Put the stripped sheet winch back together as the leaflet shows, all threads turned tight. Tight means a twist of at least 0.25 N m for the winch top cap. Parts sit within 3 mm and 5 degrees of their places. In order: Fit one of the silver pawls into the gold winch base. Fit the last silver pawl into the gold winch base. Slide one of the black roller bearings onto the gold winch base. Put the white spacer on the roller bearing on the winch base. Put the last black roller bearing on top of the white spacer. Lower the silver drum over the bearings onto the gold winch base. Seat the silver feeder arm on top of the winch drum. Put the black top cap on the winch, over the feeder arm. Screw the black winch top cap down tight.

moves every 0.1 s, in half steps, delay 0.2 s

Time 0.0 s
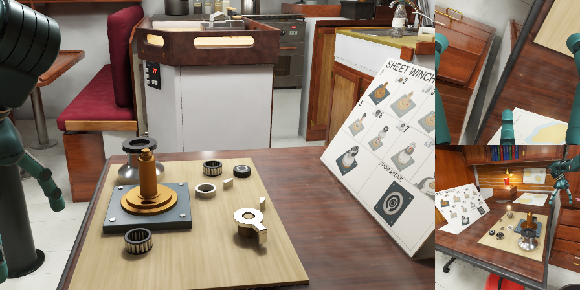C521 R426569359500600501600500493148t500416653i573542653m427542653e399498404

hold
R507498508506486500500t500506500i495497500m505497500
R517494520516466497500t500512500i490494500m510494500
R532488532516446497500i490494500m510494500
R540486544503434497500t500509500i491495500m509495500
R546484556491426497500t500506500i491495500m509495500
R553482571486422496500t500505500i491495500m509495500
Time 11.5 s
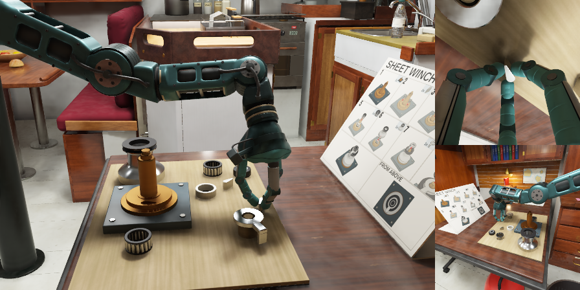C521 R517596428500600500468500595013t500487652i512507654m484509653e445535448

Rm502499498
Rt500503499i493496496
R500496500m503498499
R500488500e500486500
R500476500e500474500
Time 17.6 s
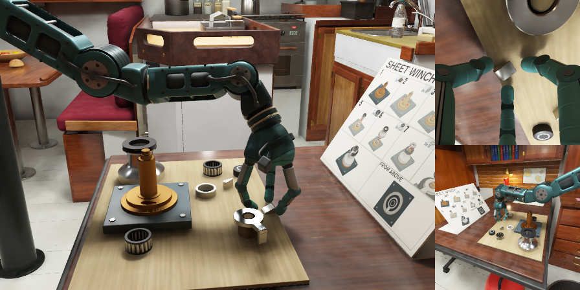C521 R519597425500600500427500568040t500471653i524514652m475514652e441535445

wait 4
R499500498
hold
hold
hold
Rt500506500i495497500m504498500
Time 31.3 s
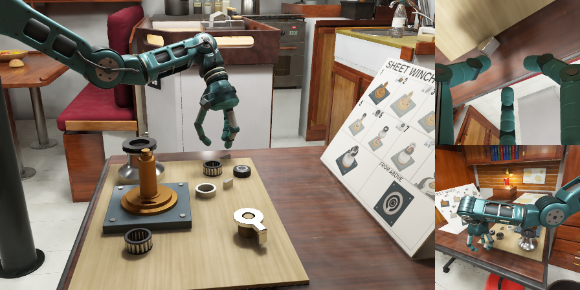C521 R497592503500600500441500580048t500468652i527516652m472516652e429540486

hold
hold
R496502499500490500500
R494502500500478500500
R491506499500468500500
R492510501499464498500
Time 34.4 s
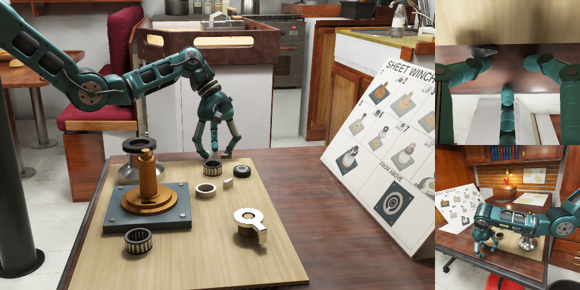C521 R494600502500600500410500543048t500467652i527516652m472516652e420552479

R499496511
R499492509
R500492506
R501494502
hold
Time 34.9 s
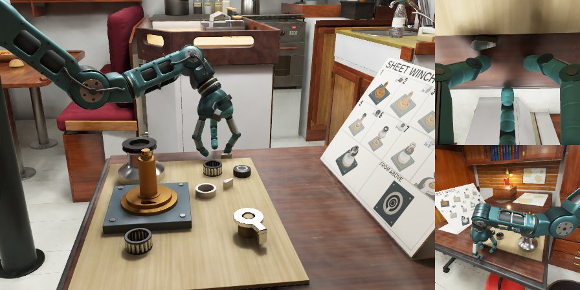C521 R494599504500600500410500543048t500467652i527516652m472516652e420551481

hold
R510500492500498500500t500502500i499499500m501499500
R521498487500494500500i497498499m503498499
R528498482500492500500t500505499i492496498m508496498
R525498481500492500500t500500501i499500500m501500500
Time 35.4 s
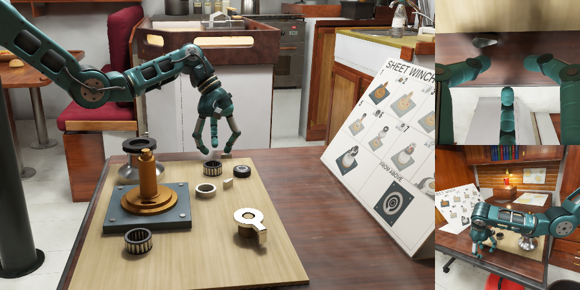C521 R495598504500600500410500543047t500468652i527516652m473516652e421551481

R519500481500494500500t500503499i496498499m504498499
R511502482500494500500t500499500i503502501m497502501
R505502484
R501502485t500499501
Rt500499501
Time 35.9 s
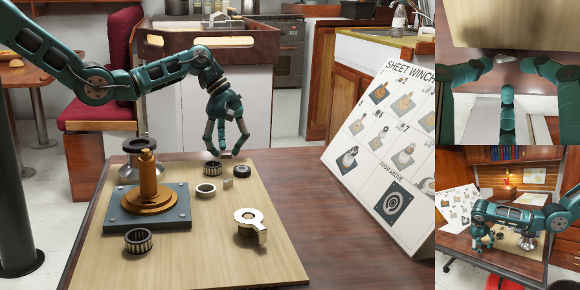C521 R500598500500600500407500537038t500471652i523513651m477513651e424549479

R501500497
hold
hold
R500502500t500503500i498499500m502499500
Rt500505500i493496500m506496500
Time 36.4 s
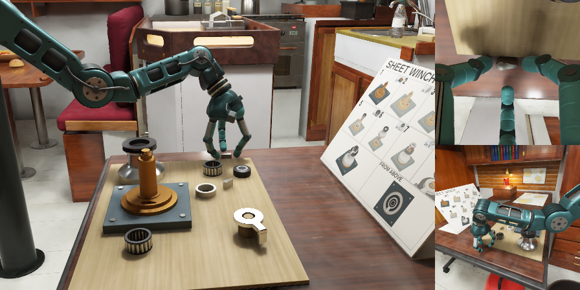C521 R501598498500600500407500537043t500470653i526515652m474515652e424549477

Rt500505500i496498500m505497500
Rt500505500i496498500
Rt500505500i496498500m504498500
Rt500501500i499500500m501500500
Rt500503498i495497498m504498498
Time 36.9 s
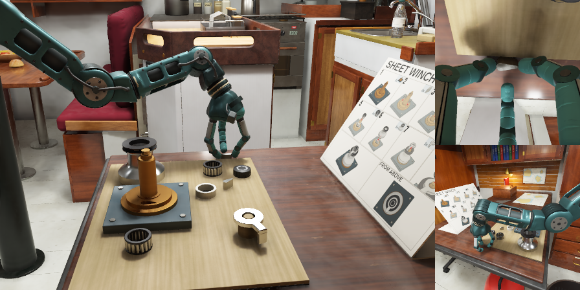C521 R501599498500600500407500537032t500475653i521512652m479512652e424549477

Rt500506496i491495495m507496496
Rt500509496i489494495m509495496
Rt500508497
hold
hold
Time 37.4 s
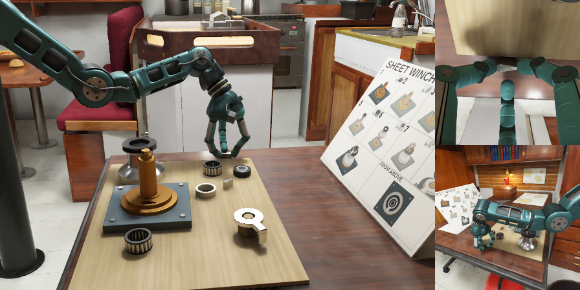C521 R501599498500600500407500537024t500477651i519511651m487507649e424549477

hold
R500492500e500492500
R500478500e500478500
R500462500e500464500
R498450501e500458500
R498446501e500456500
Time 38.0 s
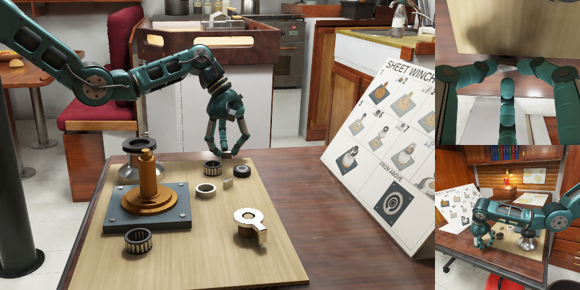C521 R501597498500600500407500537022t500477652i519511651m490506648e424548477

R500450500e500456500
R502456499e502456499
R500460500e500458500
R500458500e500458500
R500458500e500458500
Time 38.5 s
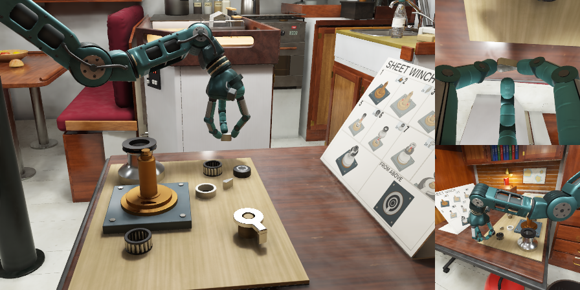C521 R501584498500600500407500537022t500477652i519511651m490506648e424536478

R500458500e500458500
R499462498e499458498
R499468498e497458499
R500482500e497472499
hold
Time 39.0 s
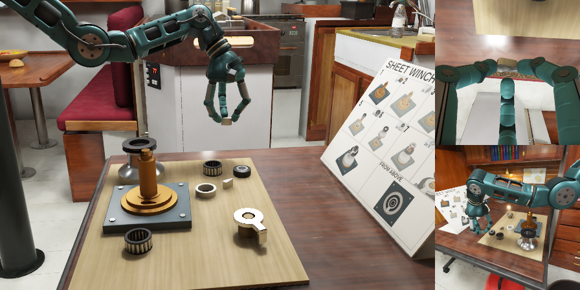C521 R500573498500600500407500537022t500477652i519511651m490506648e424525478

hold
hold
hold
R480502477500502500500
R458508451500506500500
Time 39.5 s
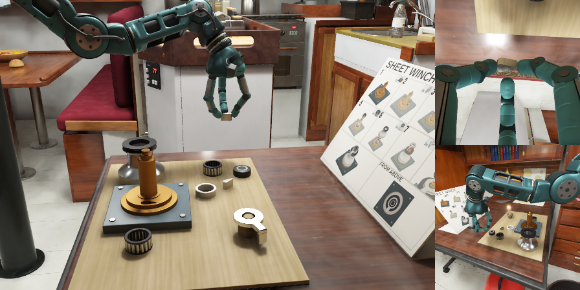C521 R500571498500600500407500537022t500477652i519511651m490506648e424522477

R440514427500508500500
R434514417500508500500
R430516410501508502500
R430516410501508502500
R430518410500510500500
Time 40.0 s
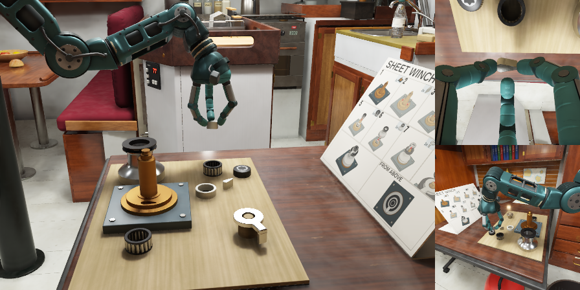C521 R490574485501600500409501541022t500477652i519511651m490506648e413533469

R430520410498510501500
R432522409499508503500
R435522408499508503500
R439524406500508500500
R444528409500508500500
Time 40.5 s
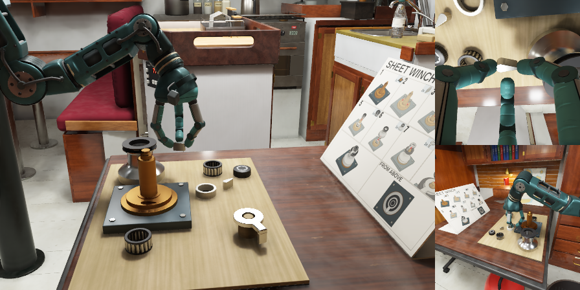C521 R472578461500600500412500548022t500477652i519511651m490506648e395543458

R460528425
R475524445
R490514472
R499506490
hold
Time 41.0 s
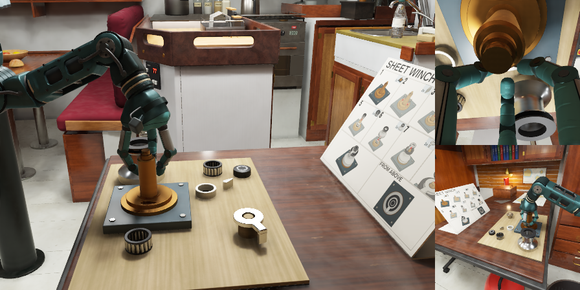C521 R459585441500600501415500552022t500477652i519511651m490506648e381546452

hold
hold
hold
R502502499
R502506499498500501500
R502508499
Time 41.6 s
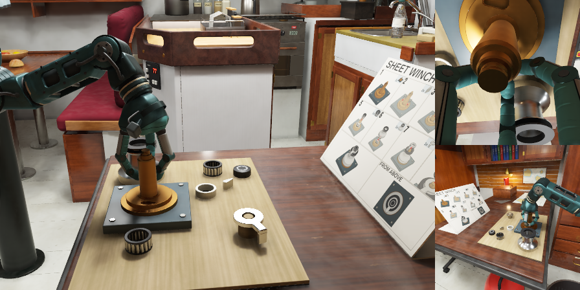C521 R459586439500600501415500552022t500477652i519511651m490506648e381546452

R500508500
R499508498i491493496
R499508498i491493496
R500508500i491493496
R500508500i491493496
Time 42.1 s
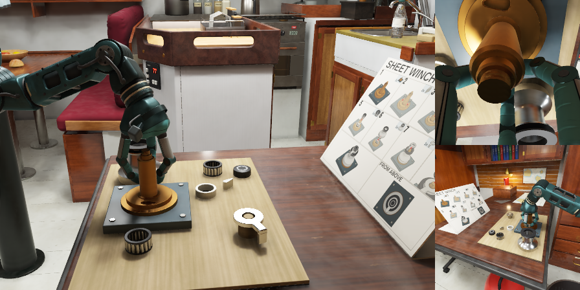C521 R459588439500600500415500552022t500477652i519511652m490506648e381546452

Ri491493496
Ri491493496
Ri491493496
Ri491493496
Rt500506498i494495497
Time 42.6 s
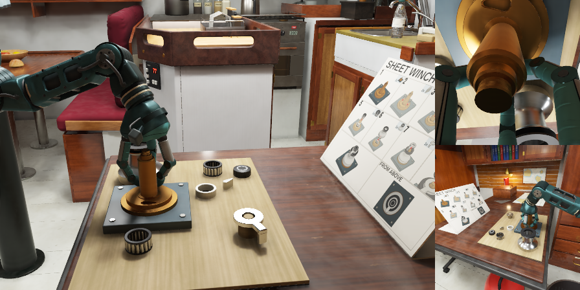C521 R460589439500600500415500552022t500477652i519511652m490506648e380546452

Rt500502499i498498499
R500498500t500499500i501500500
Rt500499500i501501500m499501500
R499498503t500498500i502501500m498501500
R499498503t500498500i502501500m497502501
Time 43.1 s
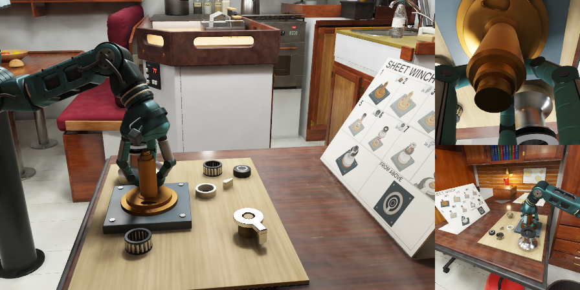C521 R460589439500600500415500552023t500475652i520512652m490506648e380546452

R499492503t500496500i503502500m496502501
R501470502t500497500m492504502
R506448504i503502500m491505503
R522446520500502500500m491505503
R544460538500504500500m493504502
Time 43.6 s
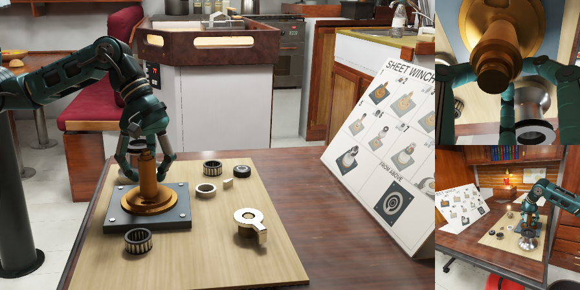C521 R459585440500600500415500552033t500471652i523514652m484509649e381546452

R571488542500508500500
R589512533500510500500m497502501
R597526526500512500500
R600528521502512499500
R598532516502512499500
